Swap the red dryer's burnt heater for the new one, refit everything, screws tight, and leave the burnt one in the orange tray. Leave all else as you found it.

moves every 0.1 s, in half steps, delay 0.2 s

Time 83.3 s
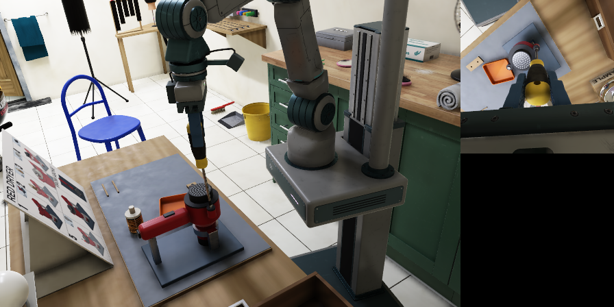C528 R478582417500600499511499401032e530518488

R504508499502374498500
R504508501502374498500
R504508503502374498500
R504508503502372498500
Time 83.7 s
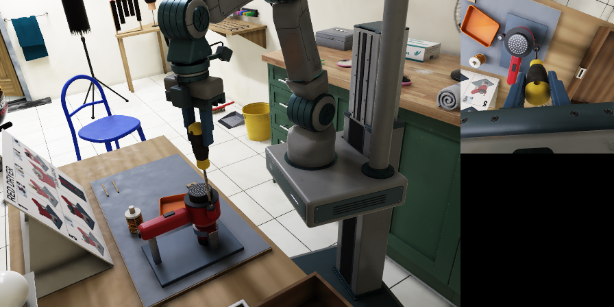C528 R479582416499600500585500447032e529518488

R503508505502372498500
R501508504502374498500
R501508506502374498500
R501508506502374500500
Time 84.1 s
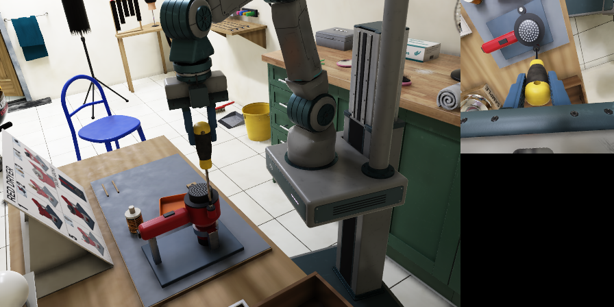C528 R480582417500600500590500544032e528518490

R499508506500372500500
R497508506502372498500e486502512
R495508503502382498500
R497508504500424500500
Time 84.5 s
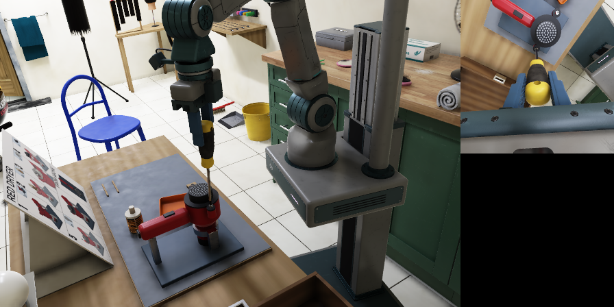C528 R481582418500600499533501594032e528518492

R498508502500468500500
hold
R498508500
R498506500
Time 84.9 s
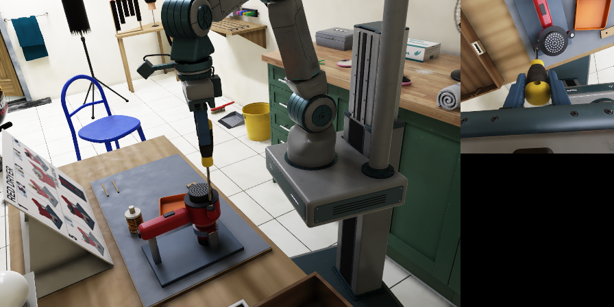C528 R480582418500600500477500597032e526518493

R500496500
R498488500500508500500
R500486498500550500500
R500492498500596502500
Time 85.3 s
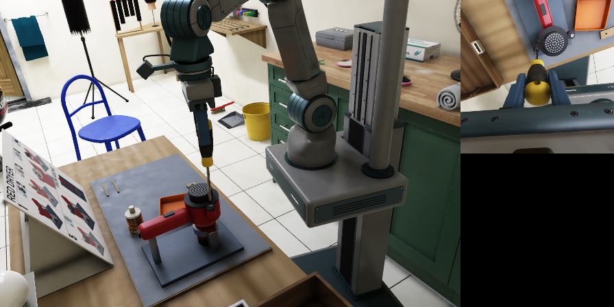C528 R480582418500600500477500597032e526518493

R501498496500620502500
R501500494500624500500
R501500496500626500500
R499500496500626500500
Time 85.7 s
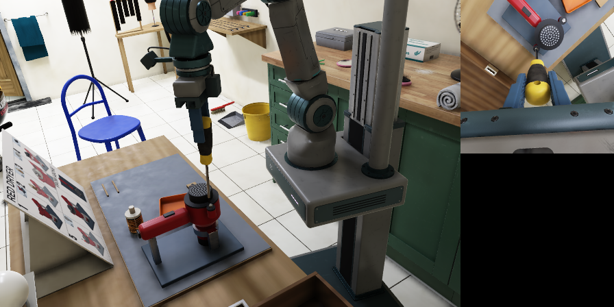C528 R480580417500600500543500591032e527518492

R497498495500626502500
R496498497500624502500
R496500497500624500500
R496500499500626500500
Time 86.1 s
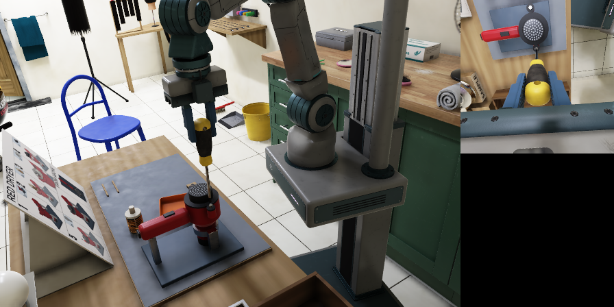C528 R480580417500600500594500534032e528518490

R496500499500626500500
R496500501500626502500
R495500503500626502500
R495500503500626502500
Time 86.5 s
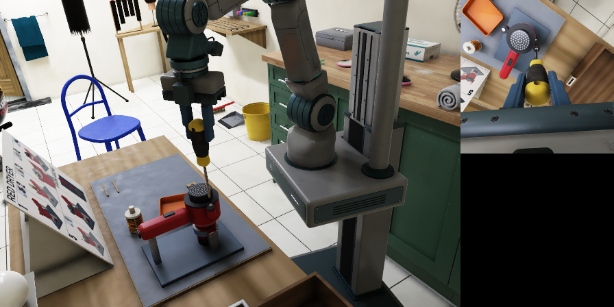C528 R479580416500600500585500447032e528518489

R497500504498624502500
R497498504498624502500
R499498506500626500500
R499500506500626500500
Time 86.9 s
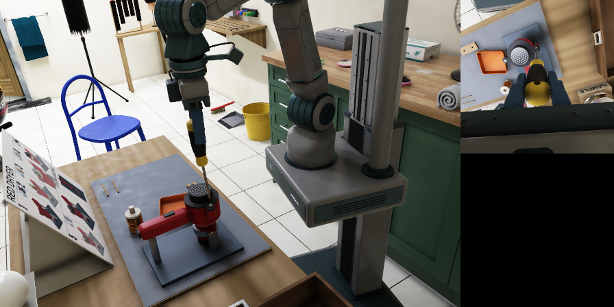C528 R478580417500600500501500400032e530518488

R501502504500626500500
R503498505500626502500
R503498505500626502500
R502500502500616502500
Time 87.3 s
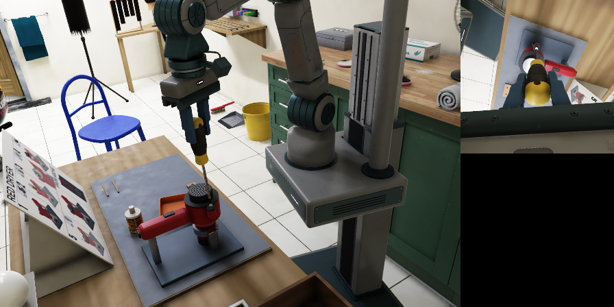C528 R478580418500600500430500429032e531518488

R502500502500576500500
R502500500500530500500
hold
hold
